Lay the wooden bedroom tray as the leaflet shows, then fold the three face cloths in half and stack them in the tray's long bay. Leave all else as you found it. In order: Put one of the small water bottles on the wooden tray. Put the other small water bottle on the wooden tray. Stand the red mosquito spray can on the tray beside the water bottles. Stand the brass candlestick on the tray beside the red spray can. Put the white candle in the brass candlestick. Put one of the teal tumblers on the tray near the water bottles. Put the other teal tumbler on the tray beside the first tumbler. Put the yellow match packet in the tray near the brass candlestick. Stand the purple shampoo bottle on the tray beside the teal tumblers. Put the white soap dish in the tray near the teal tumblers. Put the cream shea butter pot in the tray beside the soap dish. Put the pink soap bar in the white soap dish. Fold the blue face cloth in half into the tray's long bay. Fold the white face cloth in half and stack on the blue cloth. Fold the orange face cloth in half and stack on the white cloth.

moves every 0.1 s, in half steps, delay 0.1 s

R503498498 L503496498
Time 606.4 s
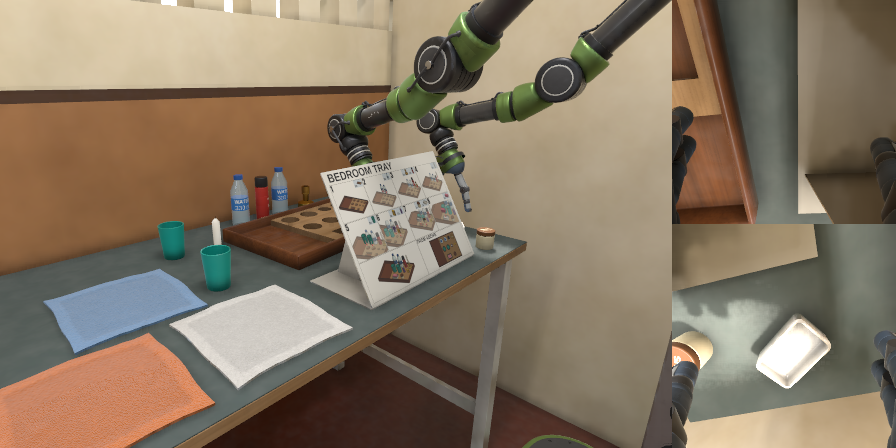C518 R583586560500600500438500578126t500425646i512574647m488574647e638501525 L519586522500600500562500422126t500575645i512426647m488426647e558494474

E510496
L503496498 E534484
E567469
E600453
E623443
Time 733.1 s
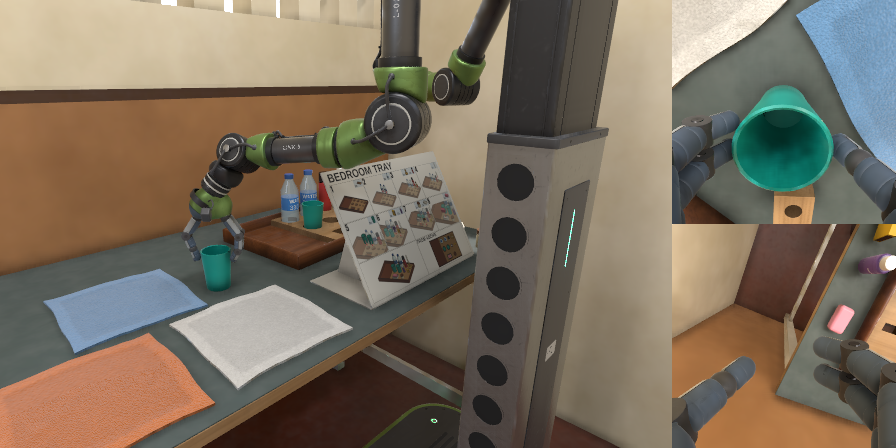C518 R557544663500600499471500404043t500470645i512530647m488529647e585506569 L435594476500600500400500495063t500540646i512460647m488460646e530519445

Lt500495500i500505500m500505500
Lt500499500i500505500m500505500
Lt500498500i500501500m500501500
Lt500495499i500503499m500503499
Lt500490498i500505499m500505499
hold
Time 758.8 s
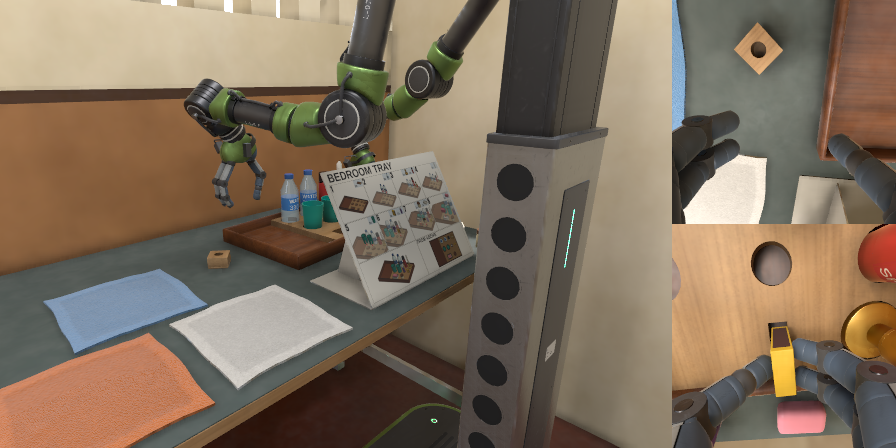C518 R522594612494600503424494565011t500485645i512513646m488513646e566501564 L445568505500600500569500572066t500542645i512459646m488459646e511517454

R503506497
R502508499
R502510499
R503510497
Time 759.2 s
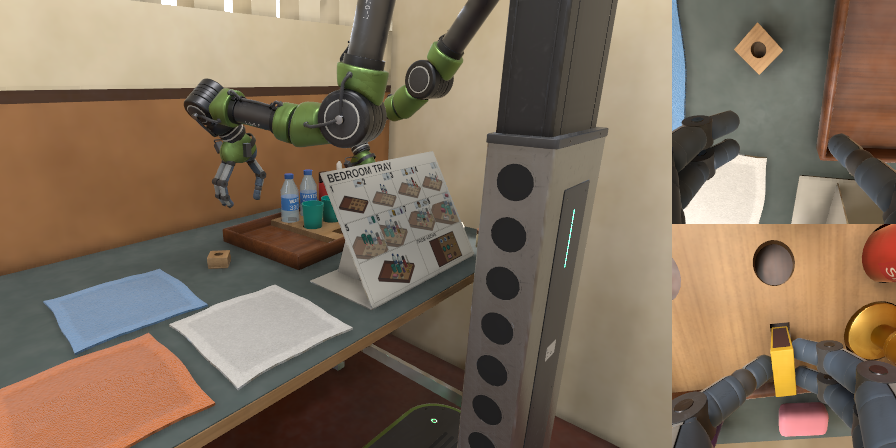C518 R522595612494600503424494565011t500485645i512513646m488513646e566500565 L445568505500600500569500572066t500542645i512459646m488459646e511517454

R502510499
R502510499
R502510499
R503510497
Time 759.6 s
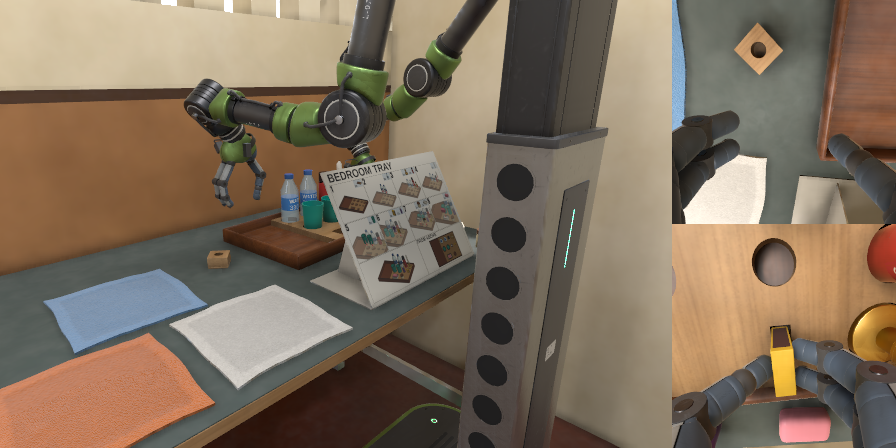C518 R522597611495600503424494565011t500485645i512513646m488513646e565499566 L445568505500600500569500572066t500542645i512459646m488459646e511517454

R503510497
R503510497
R502508499
R502508499
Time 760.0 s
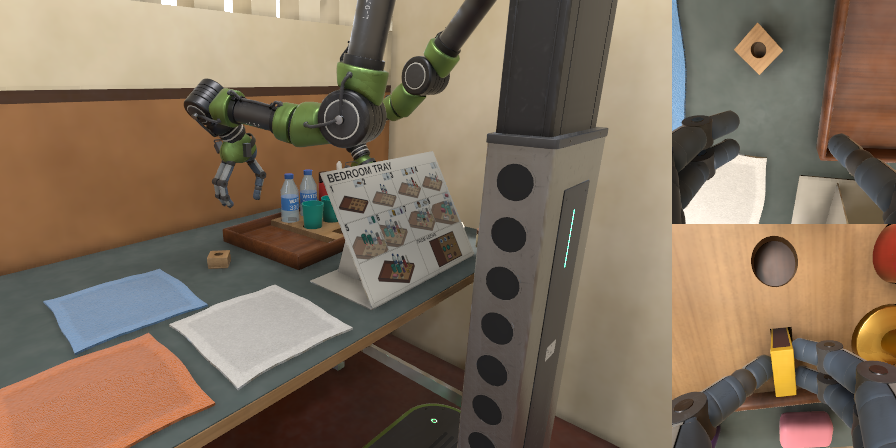C518 R522599611494600503424494565011t500485645i512513646m488513646e563498567 L445568505500600500569500572066t500542645i512459646m488459646e511517454

R502508499t500505499i500494498
R503510497
R504508499
R503496497
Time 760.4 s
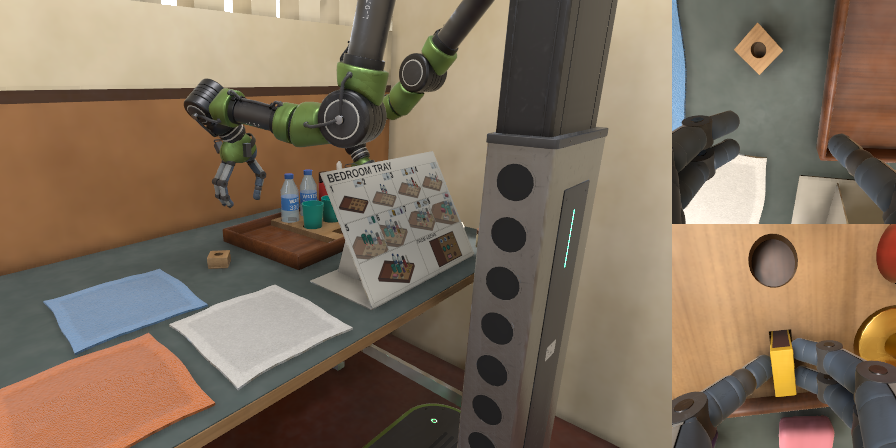C518 R522600612494600503424494565011t500485645i512513646m488513646e562496569 L445568505500600500569500572066t500542645i512459646m488459646e511517454

hold
hold
hold
hold
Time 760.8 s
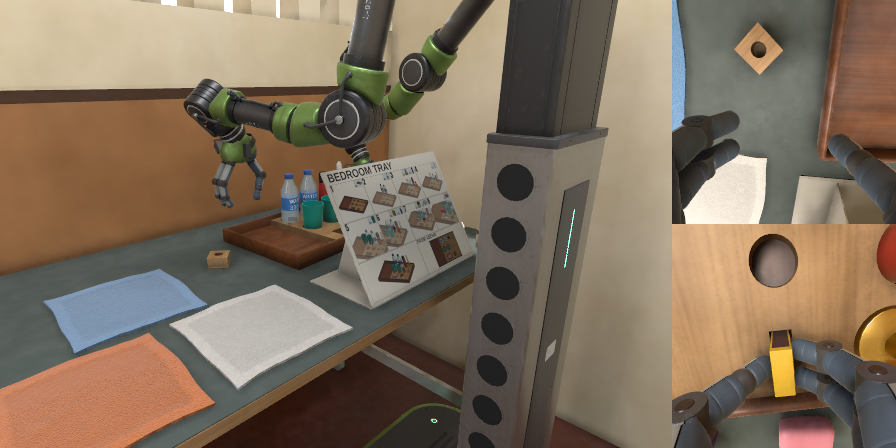C518 R522600612494600503424494565011t500485645i512513646m488513646e562496568 L445568505500600500569500572066t500542645i512459646m488459646e511518454

hold
R503498497t500504498i500496498m500496499
Rt500502500i500499500m500499500
Rt500499500i500501500m500501500
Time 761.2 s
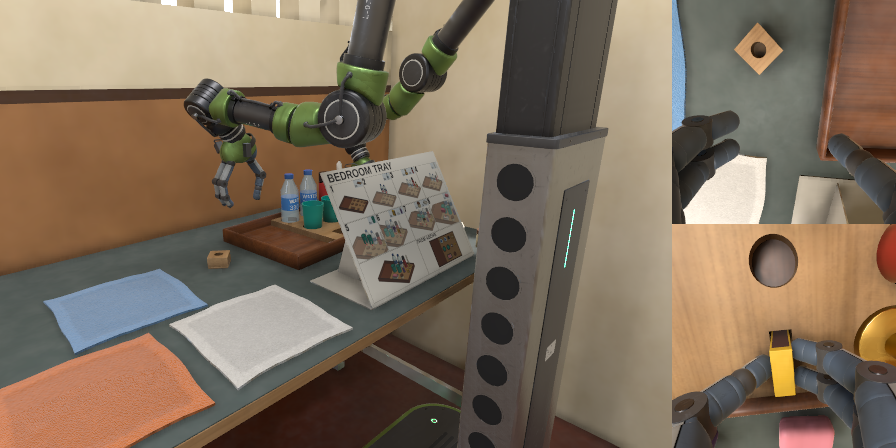C518 R522600611494600503424494565012t500485645i512513646m488513646e562496568 L445568505500600500569500572066t500542645i512459646m488459646e511517454

Rt500498500i500502500m500502500
Rt500497500i500503500m500503500
Rt500496500i500504500m500504500
Rt500491500i500510500m500510500
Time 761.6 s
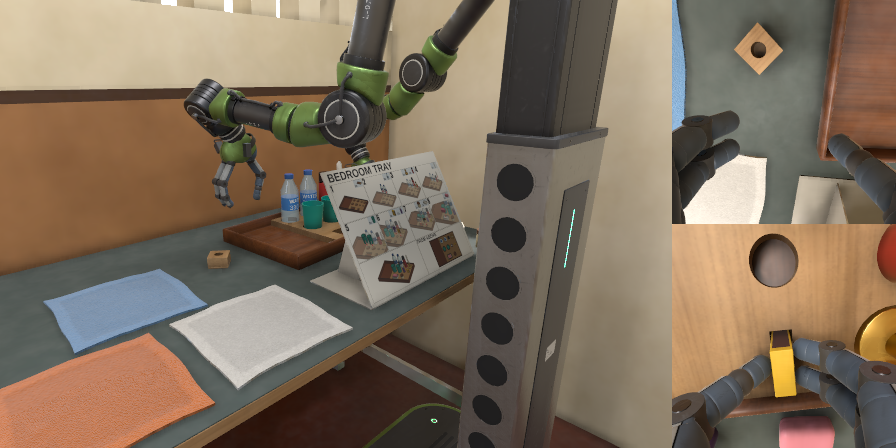C518 R522600611494600503424494565019t500481646i512517646m488517646e562496568 L445568505500600500569500572066t500542645i512459646m488459646e511518454

hold
hold
hold
hold
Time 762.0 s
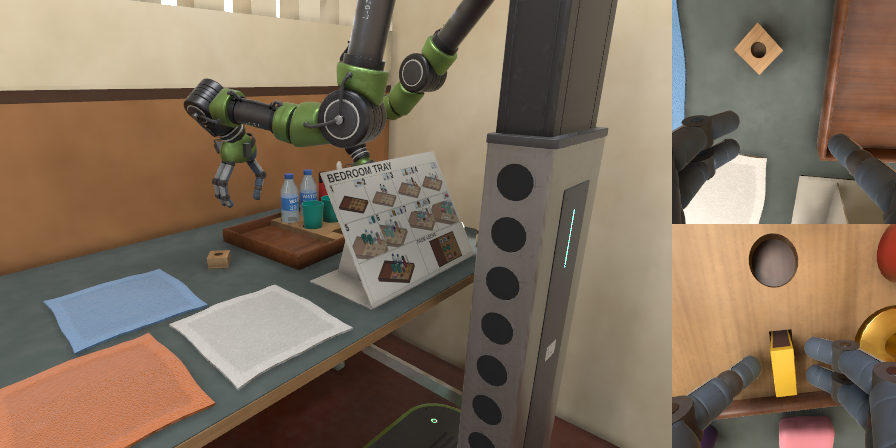C518 R522600611494600503424494565034t500474645i512525646m488524646e562496568 L445568505500600500569500572066t500542645i512459646m488459646e511517454

R503490500
R503478500
R504462499
R503450497
R503456497
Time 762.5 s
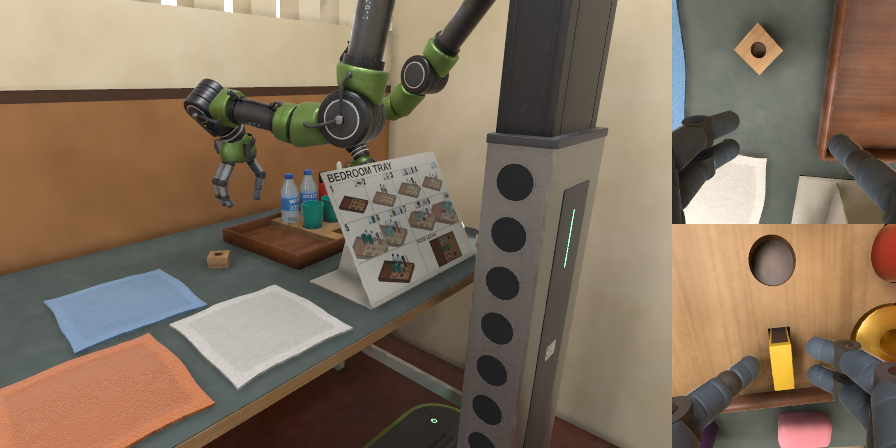C518 R522597612494600503424494565034t500474645i512525646m488525646e565500565 L445568505500600500569500572066t500542645i512459646m488459646e511517454

hold
hold
hold
hold
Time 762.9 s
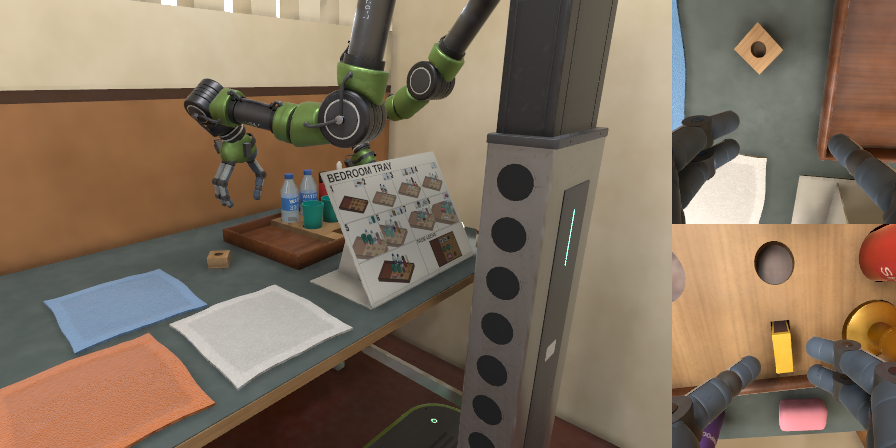C518 R522592612494600503424494565034t500474645i512525646m488525646e567502564 L445568505500600500569500572066t500542645i512459646m488459646e511517454

hold
R504494499501492502500t500497500i500504500m500504500
R509490498501484504500t500495500i500505500m500505500
R516486497502472506500
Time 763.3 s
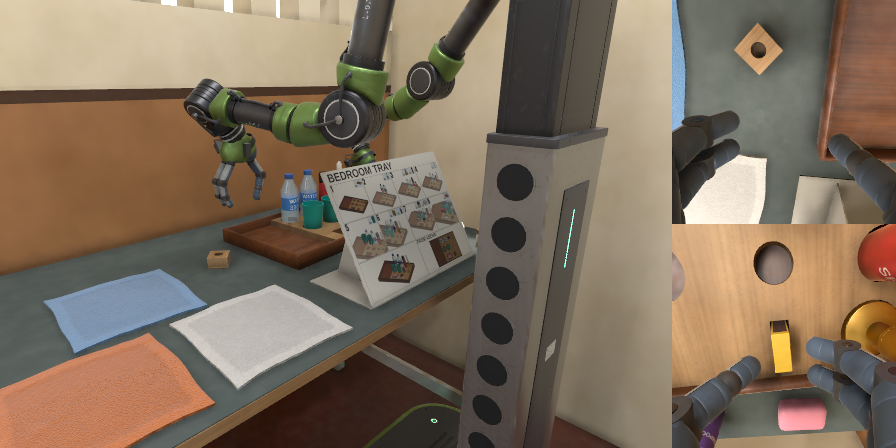C518 R522592612494600503423494563037t500473645i512526646m488526647e568502563 L445568505500600500569500572066t500542645i512459646m488459646e511517454

R520484496504464507500
R524480498505458506500
R527480498506454508500
R527480498506454508500
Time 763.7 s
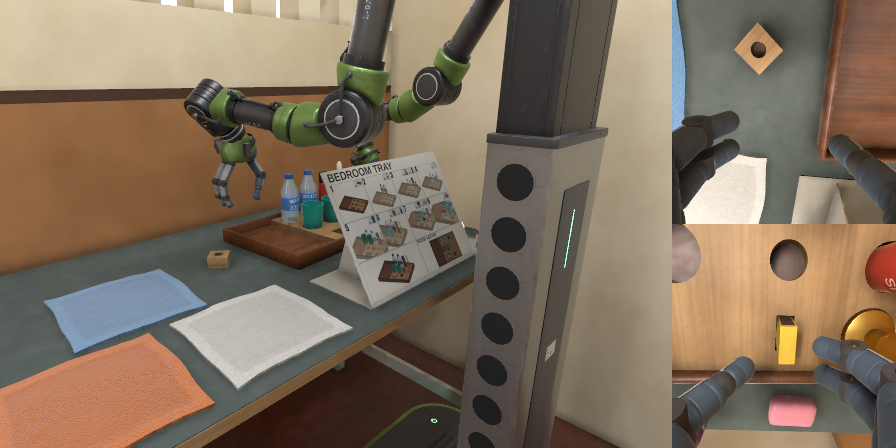C518 R525590612490599503413490548044t500469645i512530646m488530647e573507557 L445568505500600500569500572066t500542645i512459646m488459646e511517454

R527480498506454508500
R530480499505454509500
R530480499505452506500
R533480499504452505500
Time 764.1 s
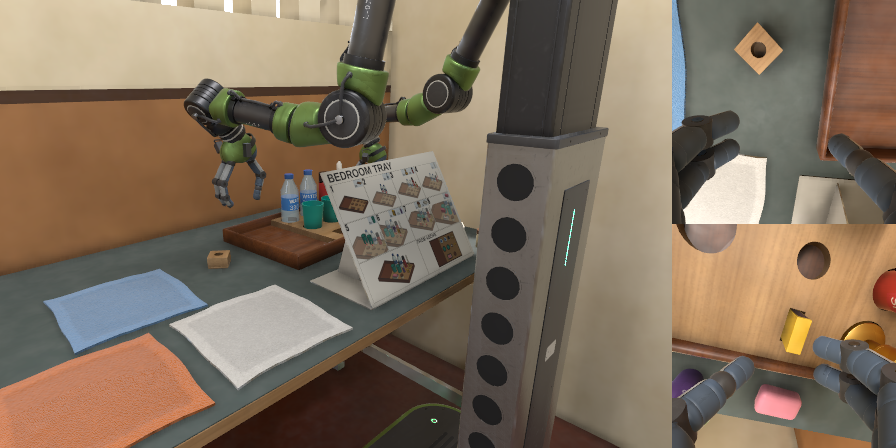C518 R529587611484599502404484522044t500469645i512530646m488530647e579511552 L445568505500600500569500572066t500542645i512459646m488459646e511517454

R536478499503452500500
R538476499503454497500
R541476500502454493500
R543476501502454493500
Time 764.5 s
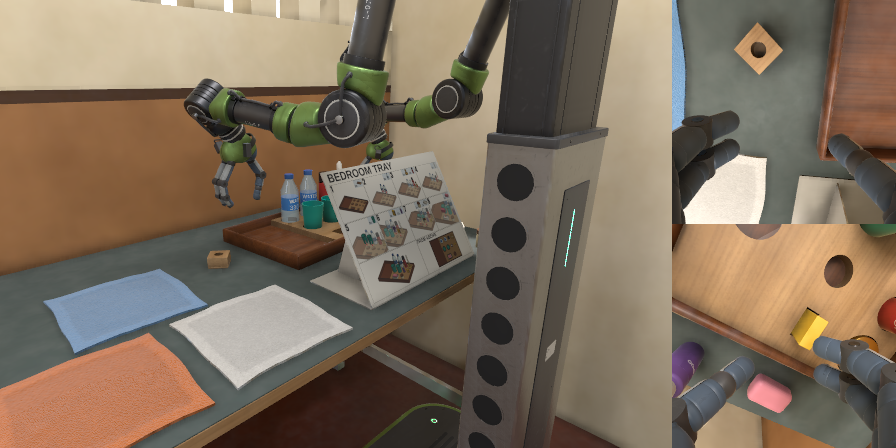C518 R534584611484599500401484500044t500469645i512530646m488530647e584514547 L445568505500600500569500572066t500542645i512459646m488459646e511517454

R544476500502454493500
R545476501502452493500
R545476501504452492500
R545478501504452492500
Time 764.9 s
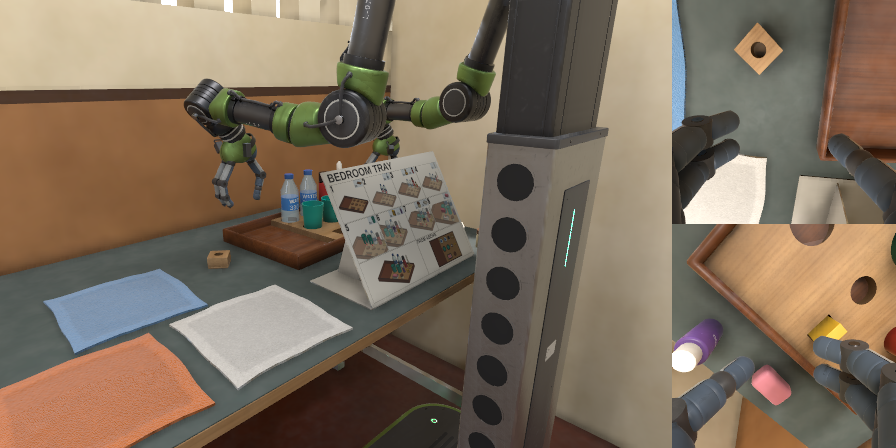C518 R541580612488599497405488472044t500469645i512530646m488530647e588515543 L445568505500600500569500572066t500542645i512459646m488459646e511517454

R544480500502454493500
R545486501502454493500
R545490504502454493500
R548496507503452495500
